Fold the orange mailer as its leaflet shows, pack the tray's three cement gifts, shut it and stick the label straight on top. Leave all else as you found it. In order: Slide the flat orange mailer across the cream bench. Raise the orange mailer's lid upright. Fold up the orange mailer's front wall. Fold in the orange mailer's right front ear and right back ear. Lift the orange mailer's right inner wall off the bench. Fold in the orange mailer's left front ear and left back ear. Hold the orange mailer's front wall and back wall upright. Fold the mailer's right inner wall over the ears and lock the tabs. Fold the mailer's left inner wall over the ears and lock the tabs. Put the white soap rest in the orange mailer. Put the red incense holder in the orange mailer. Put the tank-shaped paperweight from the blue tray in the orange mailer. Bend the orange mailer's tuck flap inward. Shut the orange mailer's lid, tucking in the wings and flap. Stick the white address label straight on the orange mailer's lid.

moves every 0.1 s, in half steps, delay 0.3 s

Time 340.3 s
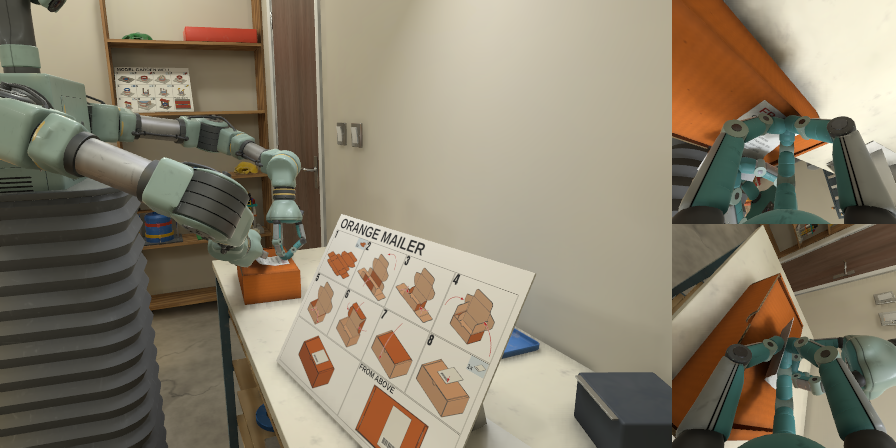C513 R444585544502539592575439524002t500491647i506505647m492505647e451532427 L464591551499597474599504511000t500509640i503497639m494501642e407512602

Rt500492499 Lt500509504i508497505m497495504
hold
Lt500498499i494505496m510503494
R496498497i501500500 Lt500486492i481512485m523512481
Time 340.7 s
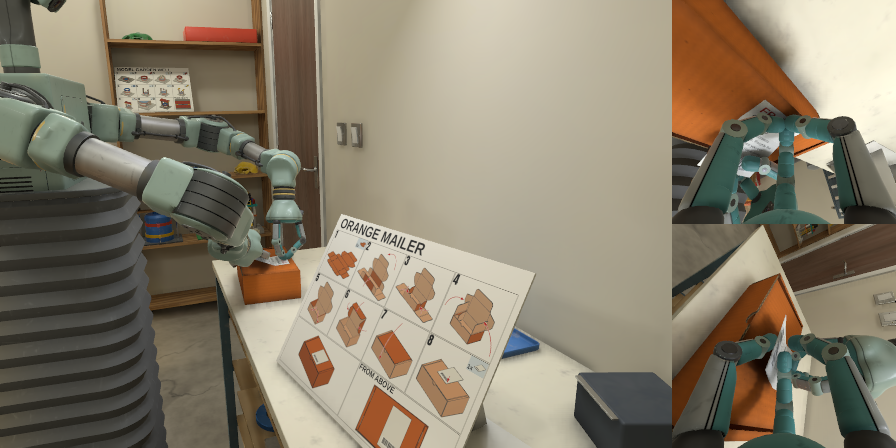C513 R444585544503539592575438524016t500482647i512508646m487508646e451532427 L464591551499597474599504511000t500510640i505495641m493500643e407512602

R492496497t500500501 Lt500480488i476515478m528514474
R485496495 Lt500483490i478512480m525512477
R477496494t500501501 Lt500489494i485509487m519509485
R467496492 Lt500496498i492505494m512506492
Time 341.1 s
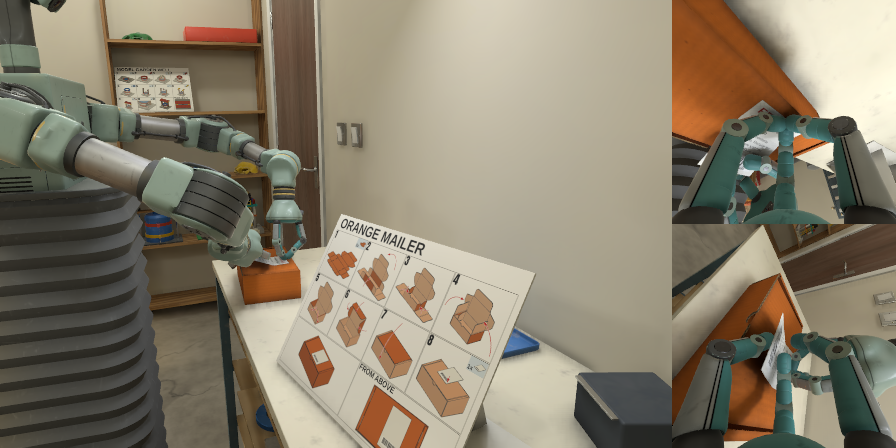C513 R444585544503539592575438524020t500480646i515509646m485509646e451532427 L464591551499597474599504511000t500509639i505498640m494500642e407512602

R461496489t500500501 Lt500502501i499502499m505502498
R462496487 Lt500508504i506498504m497498503
R470498487498502500500 Lt500508504i506497504m497497503
R487498484491506503500 Lt500498500i493505496m510505494
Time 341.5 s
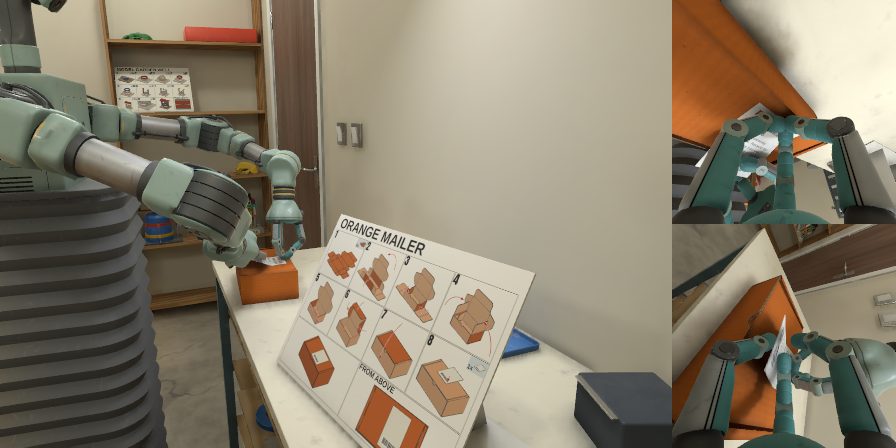C513 R441585543503539592575438524019t500482646i515509646m485509646e451532426 L464591551499597474599504511000t500509640i505497640m494499642e407512602

R510494475478512509500 Lt500486493i481511485m523512481
R536490465467518513500 Lt500481489i475515478m529515474
R551486460459524515500e534380526 Lt500482490i475513480
R554488458457524517500e527380531 Lt500482490i475514480m528514476
